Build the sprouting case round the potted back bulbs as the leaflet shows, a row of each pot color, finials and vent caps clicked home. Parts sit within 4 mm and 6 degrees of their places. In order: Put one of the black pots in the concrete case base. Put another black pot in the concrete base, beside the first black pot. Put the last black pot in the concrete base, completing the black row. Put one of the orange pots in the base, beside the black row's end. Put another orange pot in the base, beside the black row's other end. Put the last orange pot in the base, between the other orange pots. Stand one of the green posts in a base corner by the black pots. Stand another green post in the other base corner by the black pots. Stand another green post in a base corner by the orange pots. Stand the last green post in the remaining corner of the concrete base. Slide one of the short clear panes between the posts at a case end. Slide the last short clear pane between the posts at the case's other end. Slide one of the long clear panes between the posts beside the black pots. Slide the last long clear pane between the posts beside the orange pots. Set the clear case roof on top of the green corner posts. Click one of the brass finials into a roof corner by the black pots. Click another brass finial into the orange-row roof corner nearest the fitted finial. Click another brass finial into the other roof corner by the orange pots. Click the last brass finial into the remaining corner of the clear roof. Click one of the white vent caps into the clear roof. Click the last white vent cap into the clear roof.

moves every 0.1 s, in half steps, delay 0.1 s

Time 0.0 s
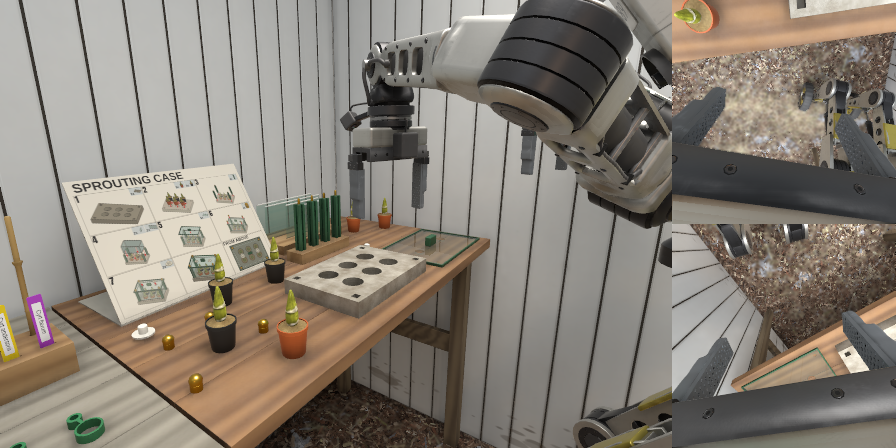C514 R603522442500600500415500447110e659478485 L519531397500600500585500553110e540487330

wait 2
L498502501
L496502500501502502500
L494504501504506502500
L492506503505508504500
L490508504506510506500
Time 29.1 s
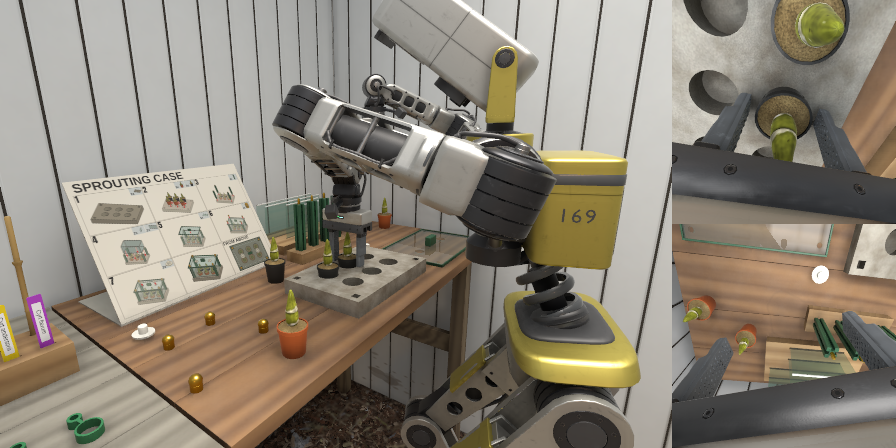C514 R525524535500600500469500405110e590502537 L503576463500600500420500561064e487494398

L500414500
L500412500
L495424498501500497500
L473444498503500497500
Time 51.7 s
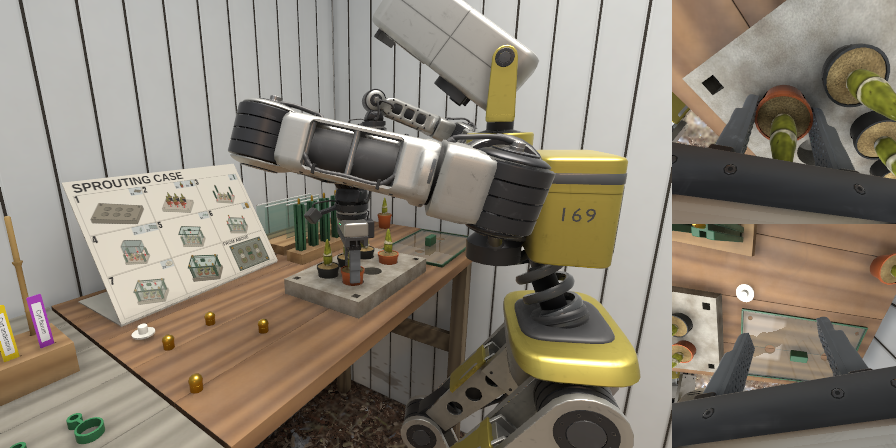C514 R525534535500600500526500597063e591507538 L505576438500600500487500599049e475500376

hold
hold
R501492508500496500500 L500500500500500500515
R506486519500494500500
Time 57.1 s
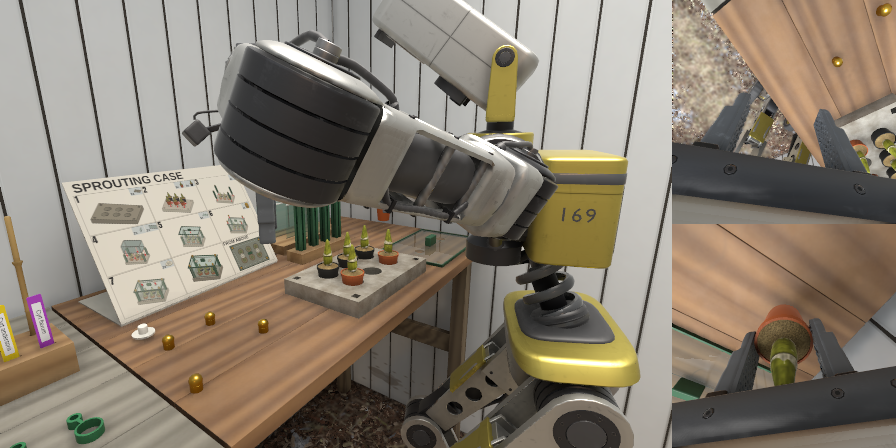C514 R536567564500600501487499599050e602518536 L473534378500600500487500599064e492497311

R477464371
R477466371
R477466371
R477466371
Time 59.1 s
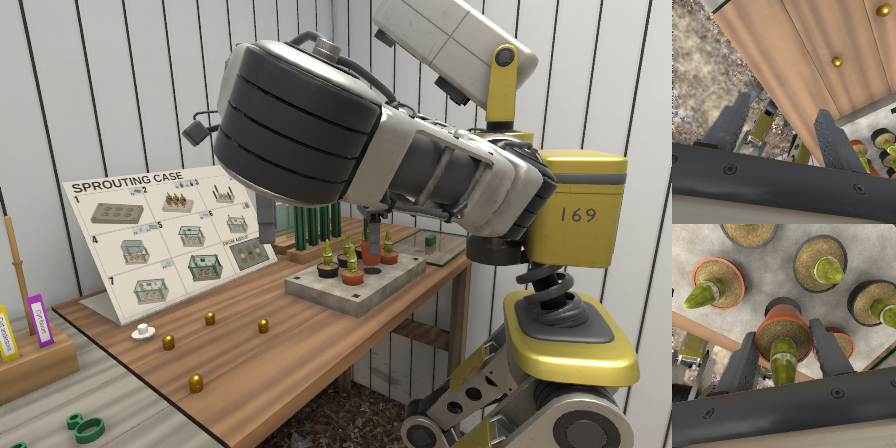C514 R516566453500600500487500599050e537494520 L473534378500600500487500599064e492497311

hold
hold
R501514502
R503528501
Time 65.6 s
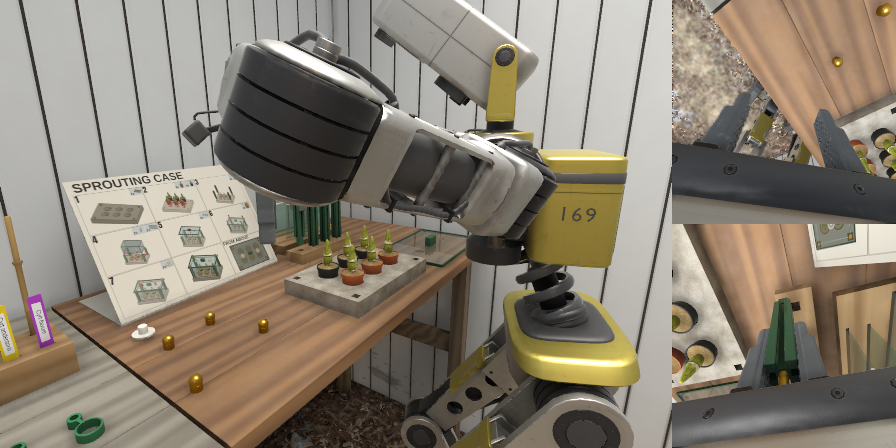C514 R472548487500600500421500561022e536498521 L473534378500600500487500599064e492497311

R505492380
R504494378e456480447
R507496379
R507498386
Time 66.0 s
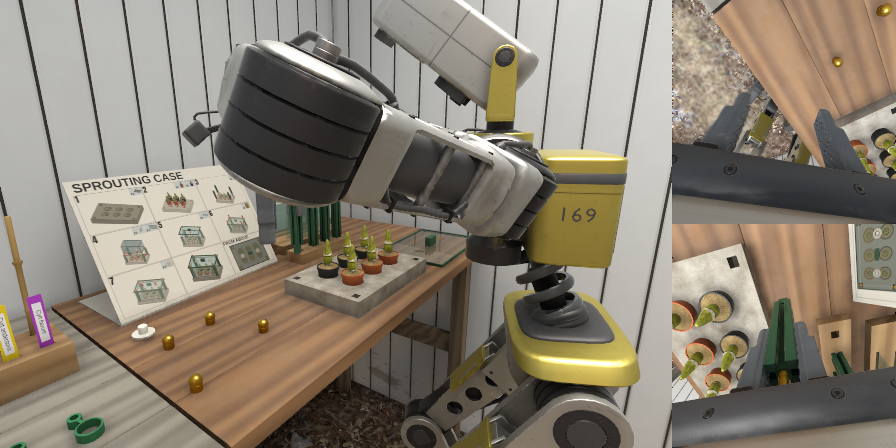C514 R473547464500600500421500561022e528495513 L473534378500600500487500599064e492497311

R505506404
R503518427
R502526460
R502526484500498500500
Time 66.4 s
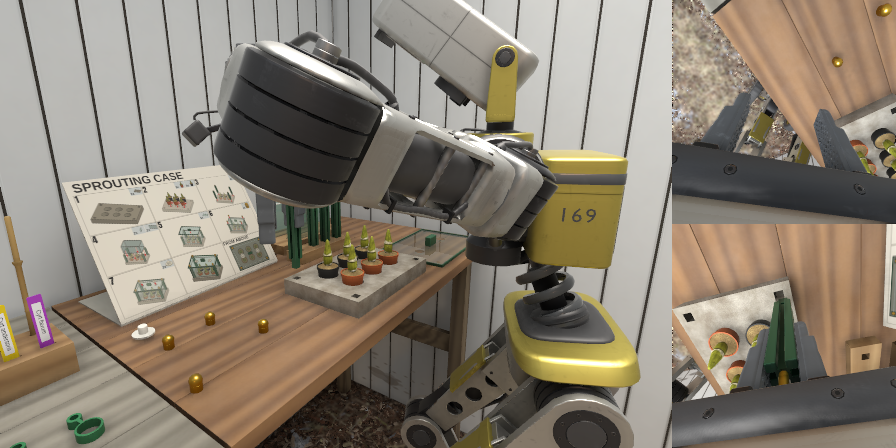C514 R474550445500600500421500561022e520494501 L473534378500600500487500599064e492497311

R501516497
R500506500
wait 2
R500502500
R501504502
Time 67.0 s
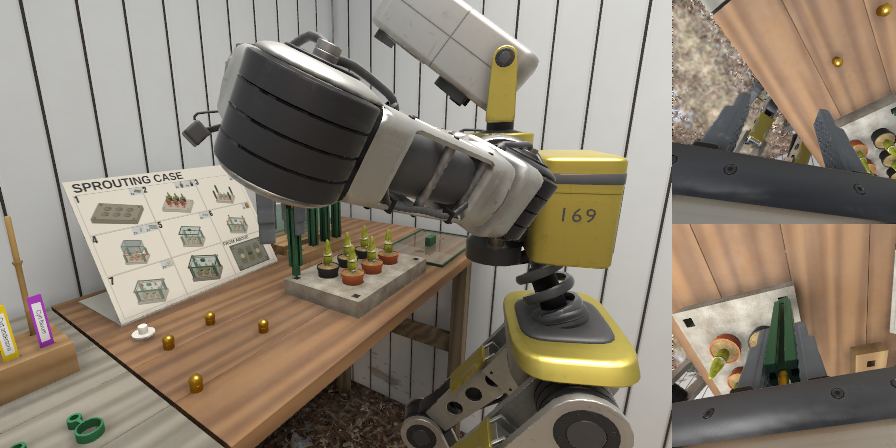C514 R474552445500600500420500560022e519495501 L473534378500600500487500599064e492497311

R501508502497500499500
R498508501
R500510500
R500510500
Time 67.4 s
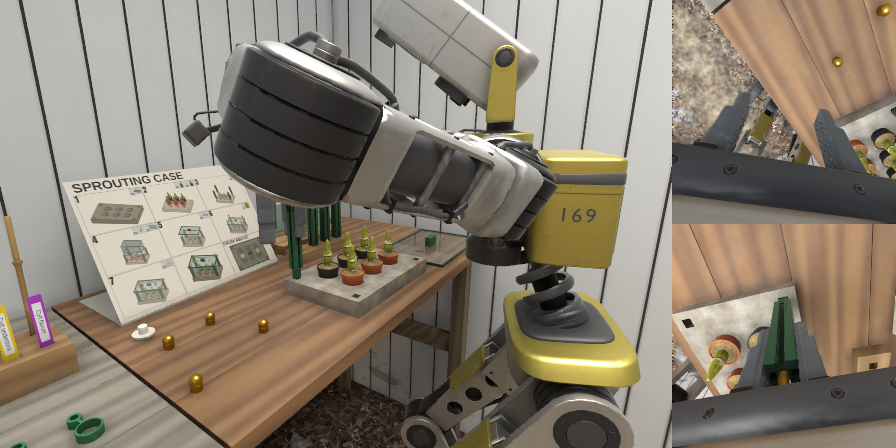C514 R474554445500600499420501561022e519496502 L473534378500600500487500599064e492497311

R500512500
R500512500
R500512500
R500510500
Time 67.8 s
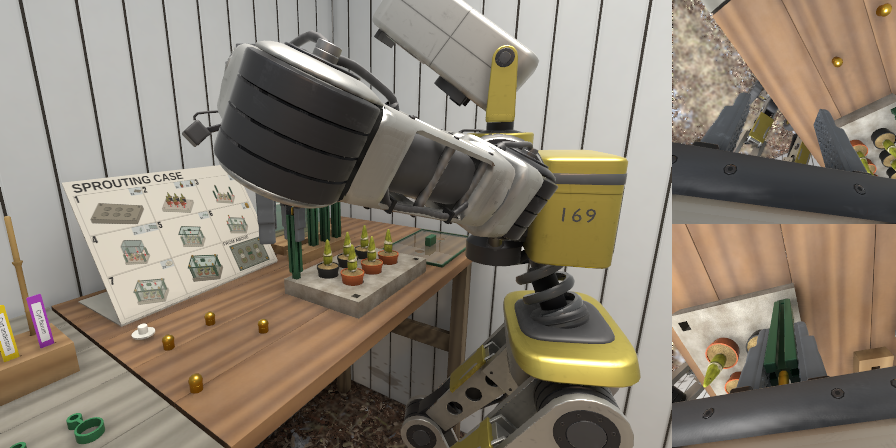C514 R474556445500600499420501561022e519498502 L473534378500600500487500599064e492497311

R500510500
R500510500
R500508500
R500508500
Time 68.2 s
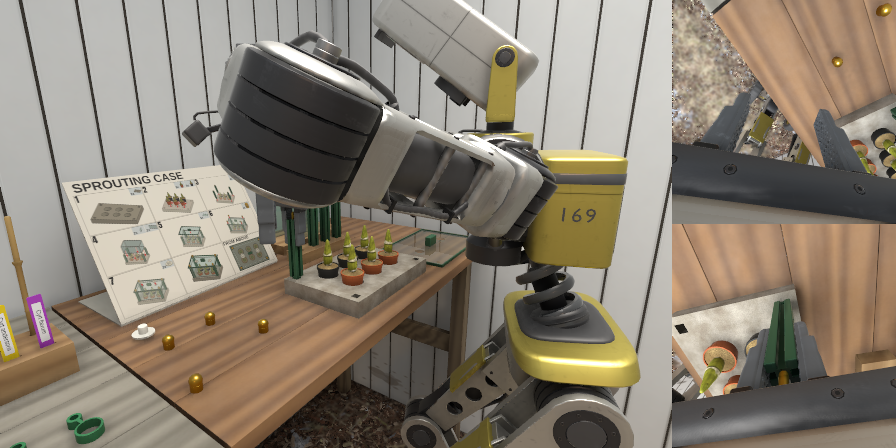C514 R474559445500600499420501560022e519499502 L473534378500600500487500599064e492497311

hold
hold
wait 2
R500502500502500499511
hold
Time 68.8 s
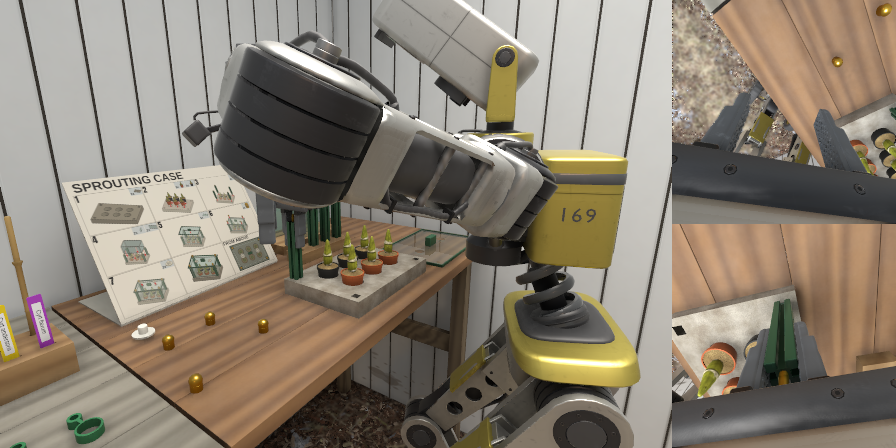C514 R474559445500600499420501561022e518499502 L473534378500600500487500599064e492497311

hold
hold
R500498500
R500484500
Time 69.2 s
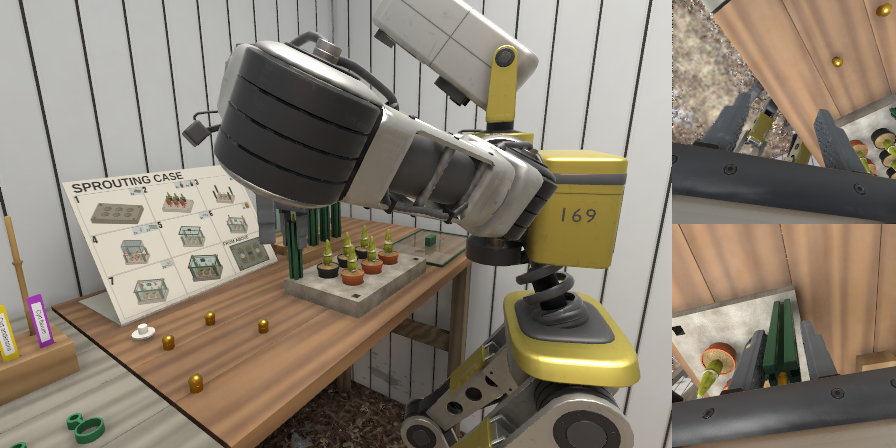C514 R474560445501600500420500561033e518499501 L473534378500600500487500599064e492497311

R500466500
R500436500
R500414500
R501418502
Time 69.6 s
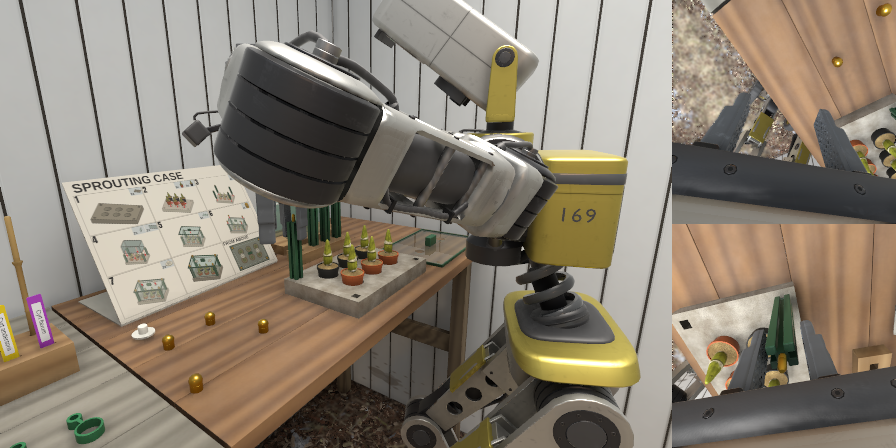C514 R474552445501600500420500561033e519496501 L473534378500600500487500599064e492497311

R501434508
R502452536500502500500e521478517
R505466567e534484540
R508482599
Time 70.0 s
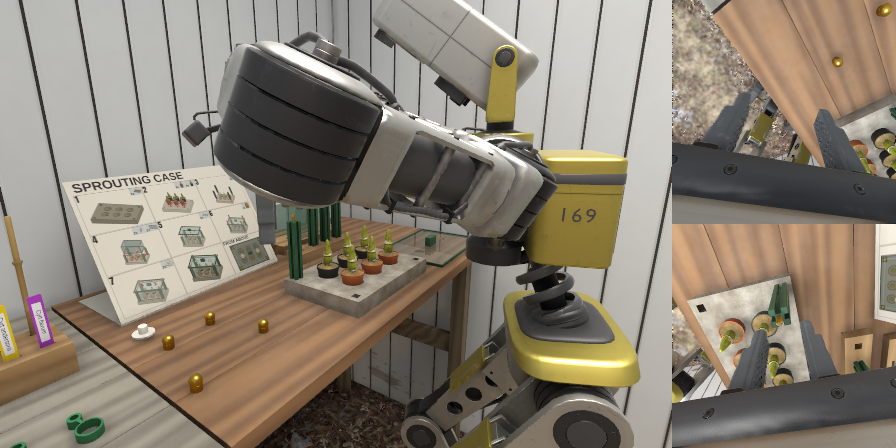C514 R474537450500600500421500561033e524489504 L473534378500600500487500599064e492497311

R510492620
R510498629
R511500628500502500504
R510502629
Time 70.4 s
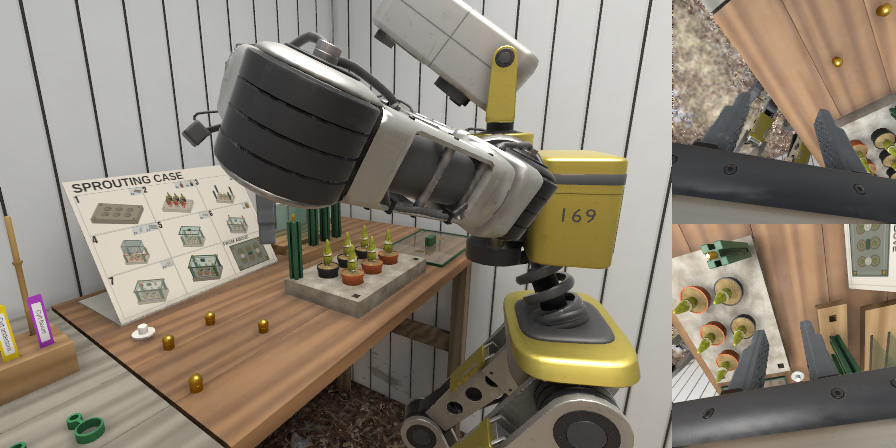C514 R476535472500600500421500561033e533491515 L473534378500600500487500599064e492497311

R511502628
R509508618e548512536
R509514601
R505520567
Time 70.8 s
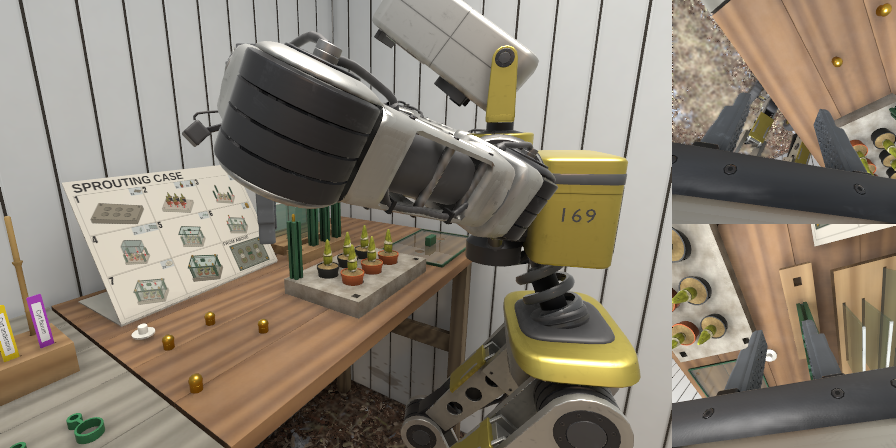C514 R478536499500600499421501562037e544495526 L473534378500600500487500599064e492497311

R503524533502502499503
R500516511
R499506503
hold
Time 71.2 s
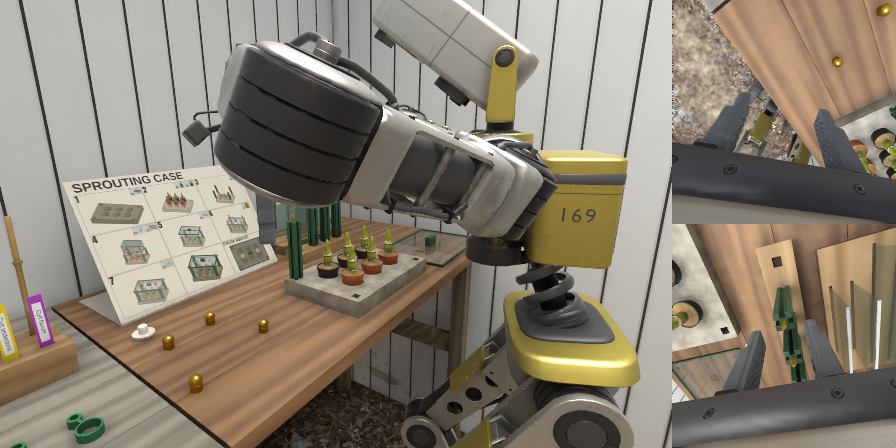C514 R479540508500600500422500563040e547497528 L473534378500600500487500599064e492497311

R500500500
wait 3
R500512500
R500528500500498500500
R502552499
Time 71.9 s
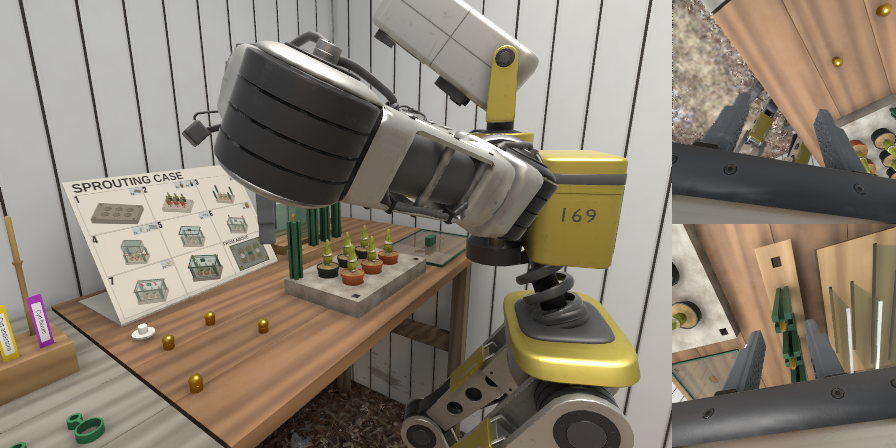C514 R479541509500600500422500563040e547498528 L473534378500600500487500599064e492497311

R502568499
R500570500
R500560500
R500544500
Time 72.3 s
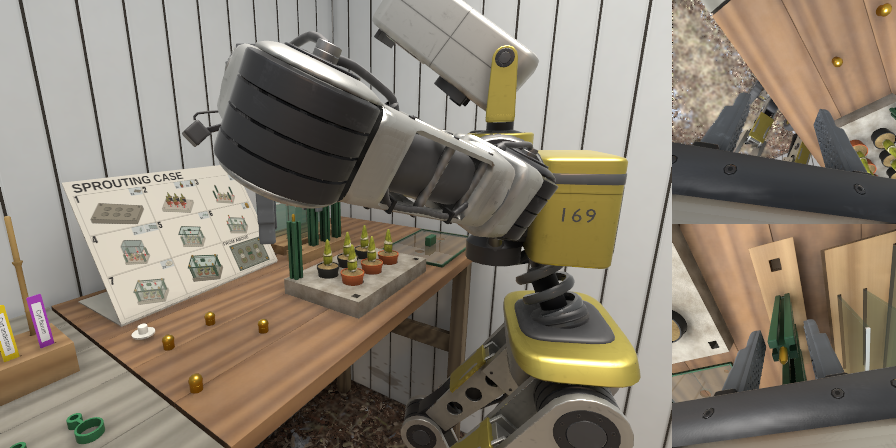C514 R479555508500600500422500562040e548503530 L473534378500600500487500599064e492497311

R500530500
R500516500
hold
hold
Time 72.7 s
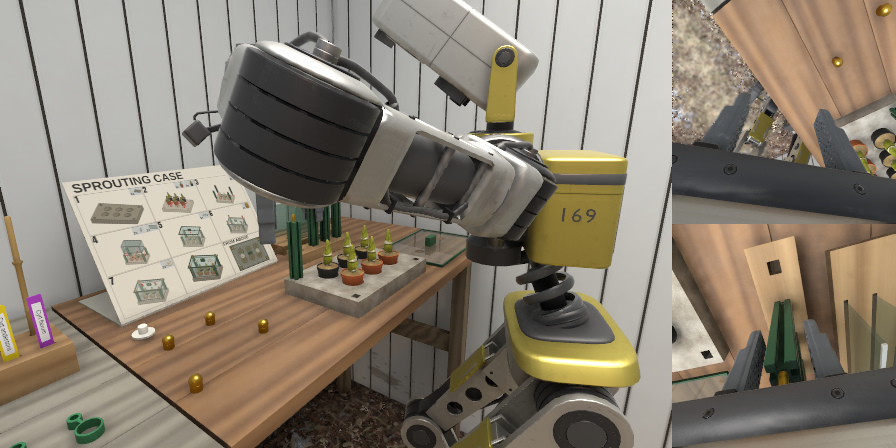C514 R479561508500600500421500562040e548506531 L473534378500600500487500599064e492497311

R500500500500498500472
hold
hold
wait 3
R500488500
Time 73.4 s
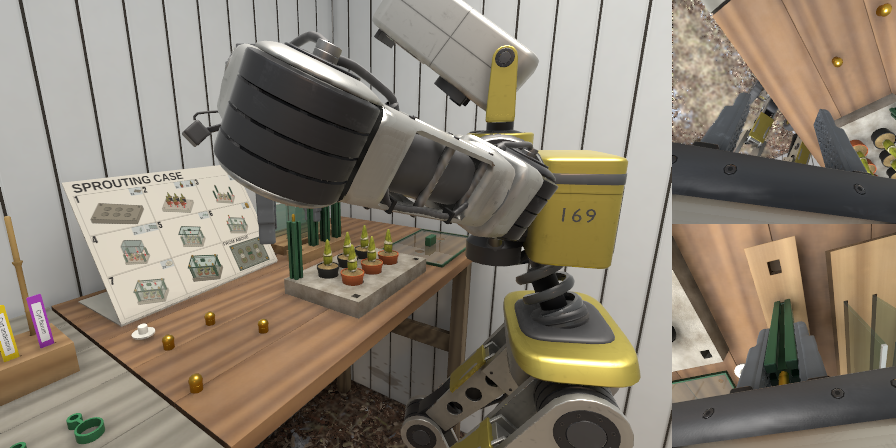C514 R479561509500600500421500561022e548506531 L473534378500600500487500599064e492497311

R500474500
R500460500
R506454498e506476498
R522456491
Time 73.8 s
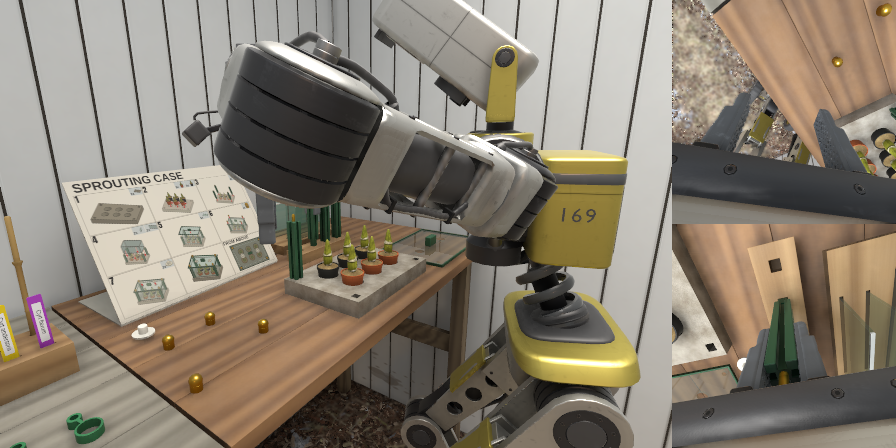C514 R480553508500600500421500561022e548503530 L473534378500600500487500599064e492497311

R543462484
R572474475
R595484468
R606492463
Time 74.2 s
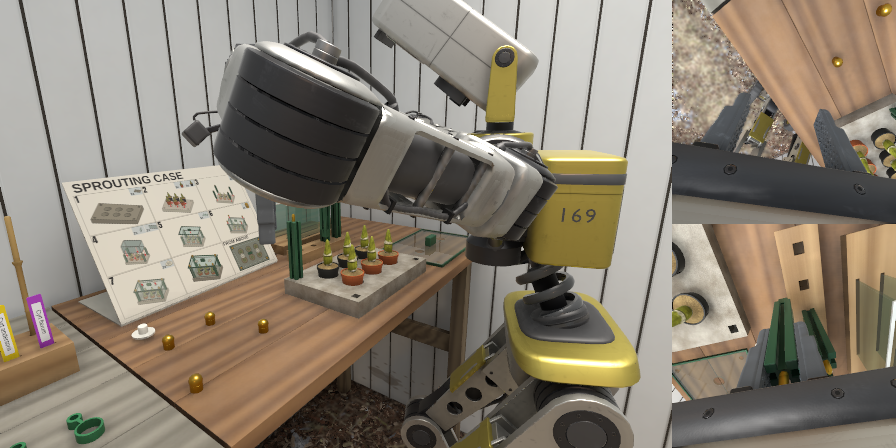C514 R491548504500600501421500561022e555501533 L473534378500600500487500599064e492497311

R602494463
R583506471
R560518478499498498500
R534526488e527506506
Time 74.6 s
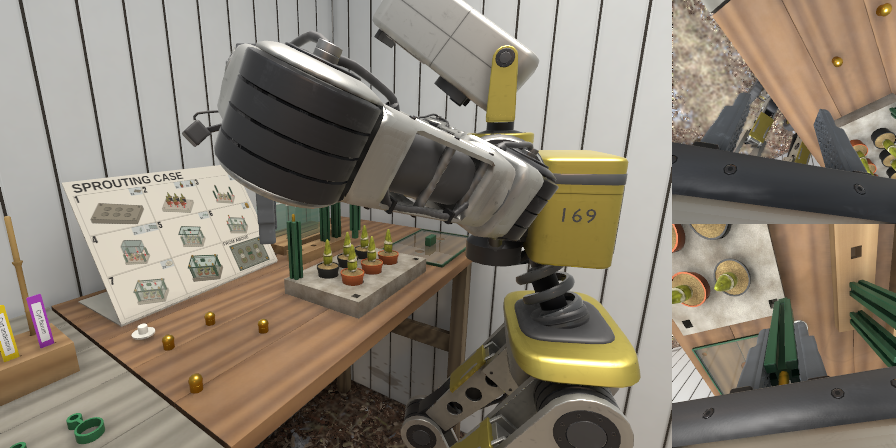C514 R511548497500600501421499561022e569503537 L473534378500600500487500599064e492497311

R513526494
R502516499
hold
hold
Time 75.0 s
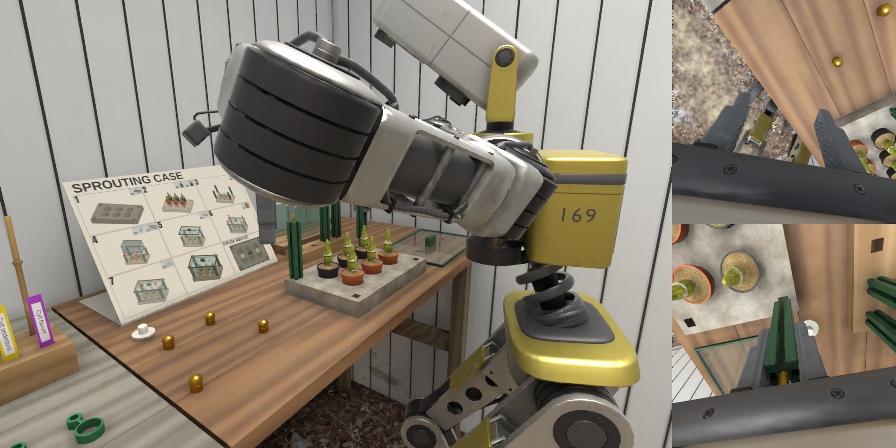C514 R513552496500600500420500561022e572504538 L473534378500600500487500599064e492497311

hold
R500502500
R500504500
R501508502
R501510502
R500510500
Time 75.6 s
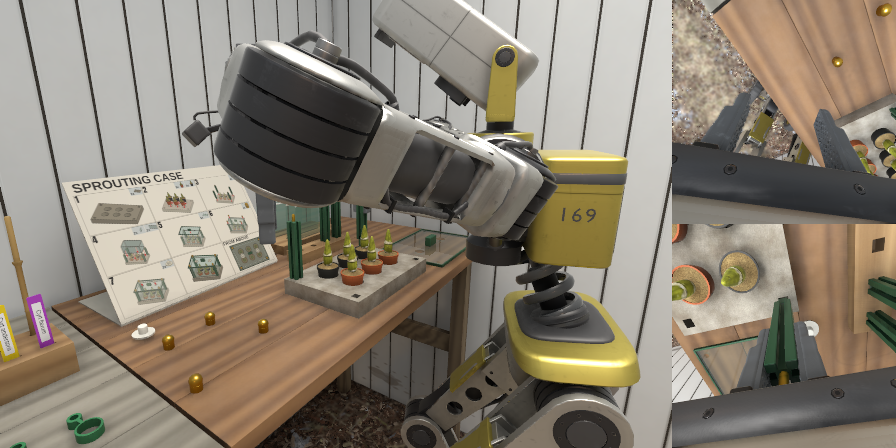C514 R513553496500600500420500561022e572505538 L473534378500600500487500599064e492497311

R500510500
R500512500
R500512500
R500510500
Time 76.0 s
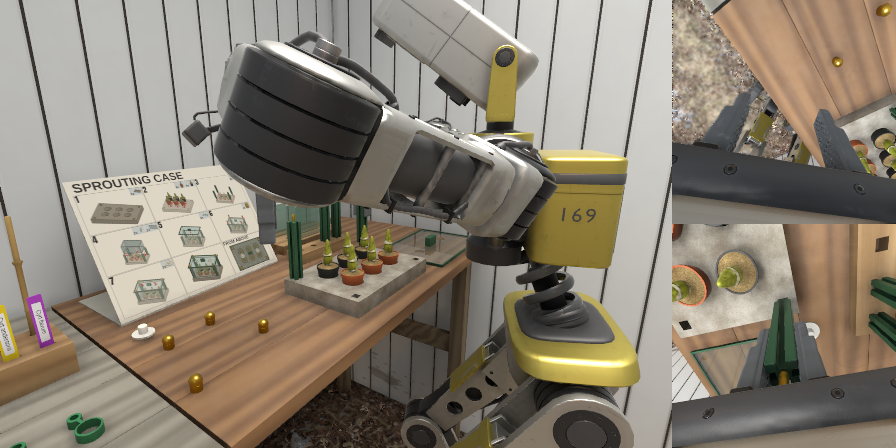C514 R514556497500600500420500560022e572506538 L473534378500600500487500599064e492497311

R500510500
R500510500
R500510500
R500510500
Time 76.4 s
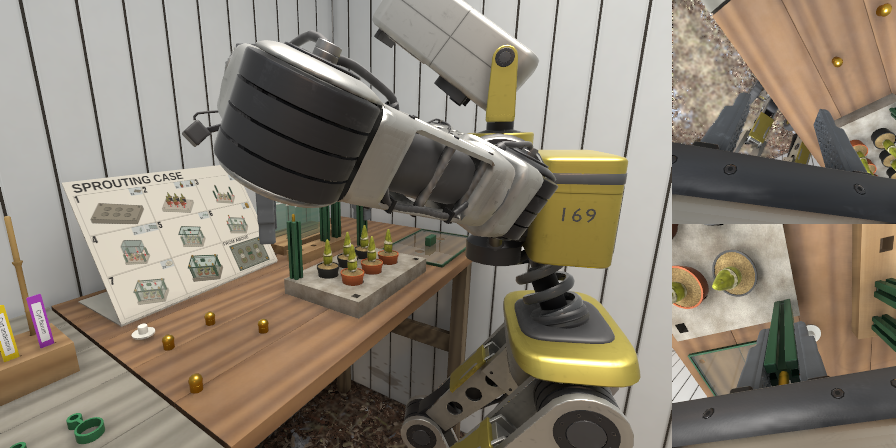C514 R514558497500600500420500561022e572507538 L473534378500600500487500599064e492497311

R500508500
R500504500
R500502500
hold
hold
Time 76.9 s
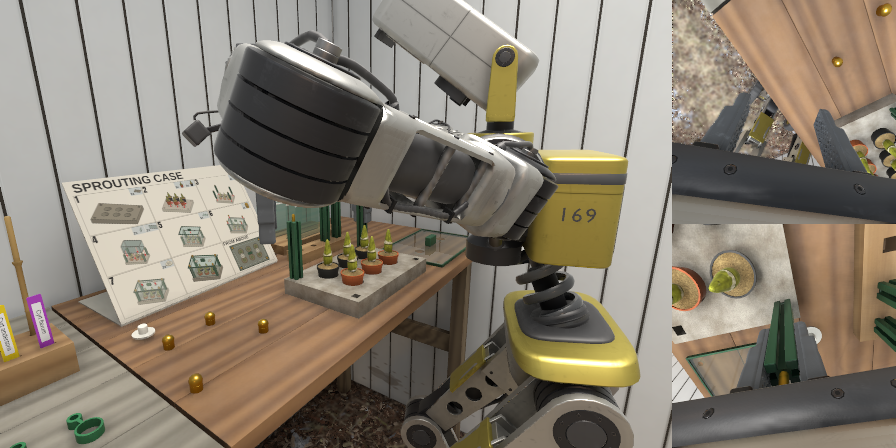C514 R514559497500600500420500561022e572507538 L473534378500600500487500599064e492497311

R500502500500500500511 L500492500
R500500500 L500480500
R500486500 L500464500
R500466500 L500456500
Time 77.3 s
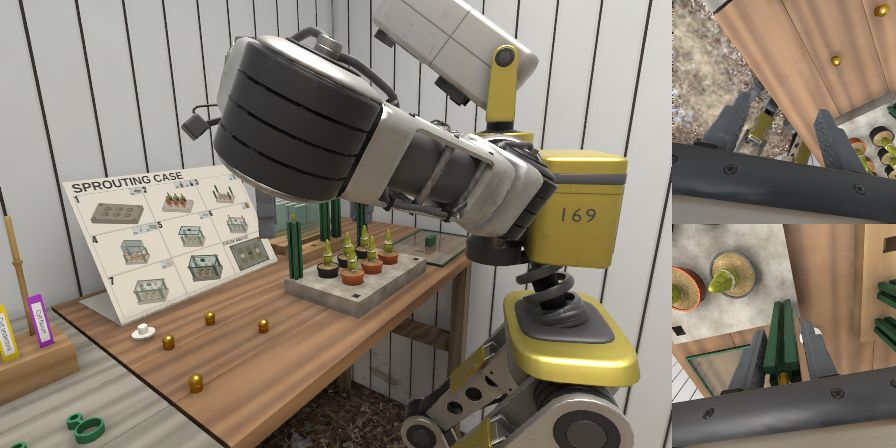C514 R514558497500600500420500561033e572507538 L473530378500600500486500599064e492496312

R499436498 L500462500
R500414500 L500476500
R496412502 L500488500
R490428507e491470493 L500496500
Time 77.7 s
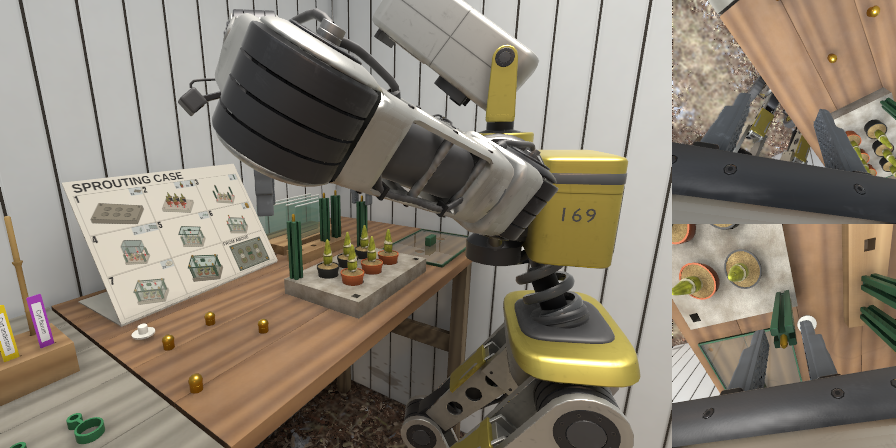C514 R513545497500600500420500561033e572504537 L473524378500600500486500599064e492494313

R470450526
R448470546500502500503
R423488564
R411498575500502500503
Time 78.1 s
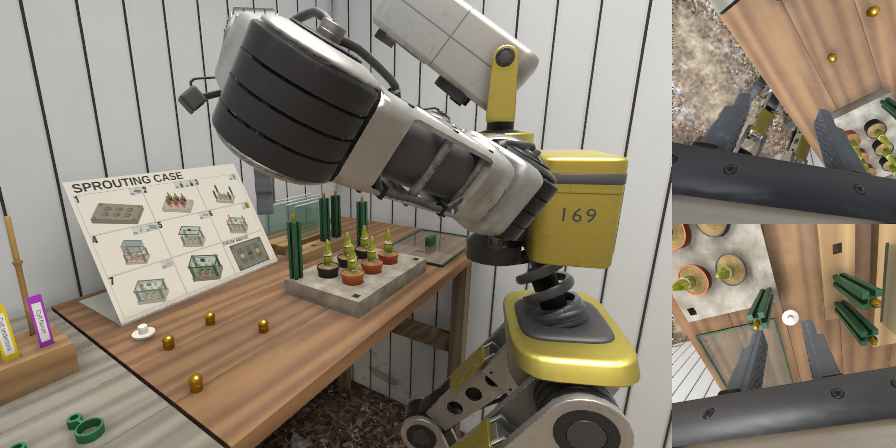C514 R503535505500600500421500561036e566499535 L473524378500600500487500599064e492494313

R415508571
R430516561501502502500e460496487
R456524539
R479526518
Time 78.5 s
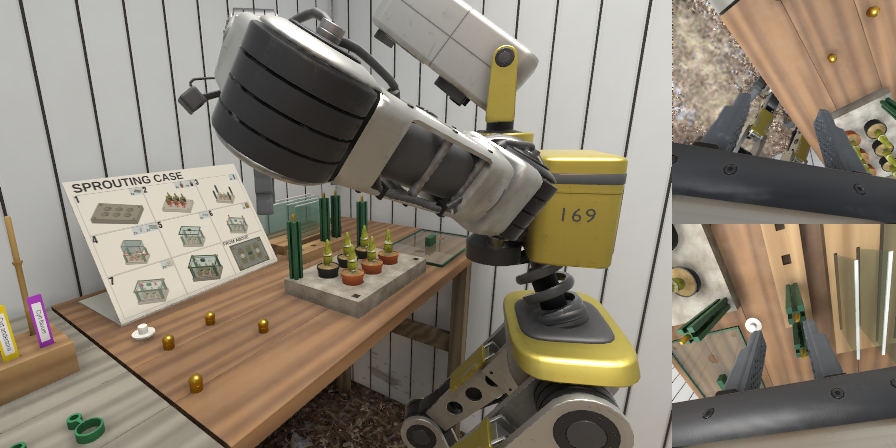C514 R488537518500600499422501562038e557498533 L473524378500600500486500599064e492494313

R493518505
R497506503
hold
hold
R502512499
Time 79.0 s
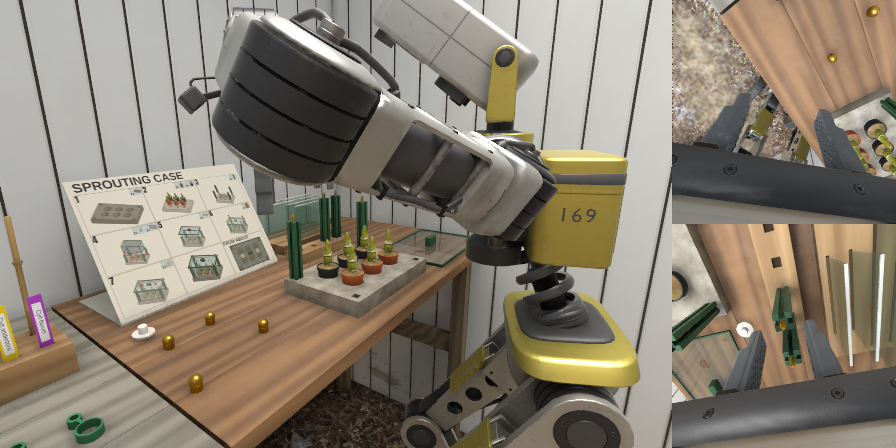C514 R487540519500600500422500562038e557499533 L473524378500600500487500599064e492494313

R502528499
R500552500
R500570500500498500500
R500570500
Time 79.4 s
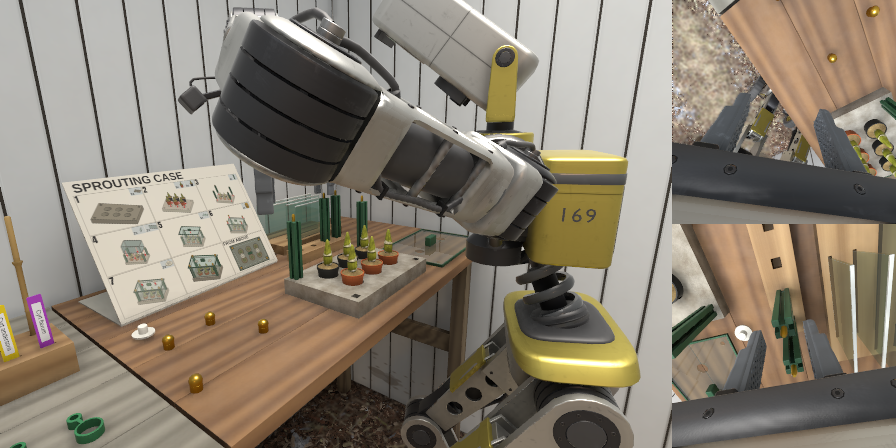C514 R487546519500600500422500562038e557502534 L473524378500600500487500599064e492494313

R500560500
R500544500
R500530500
R500516500
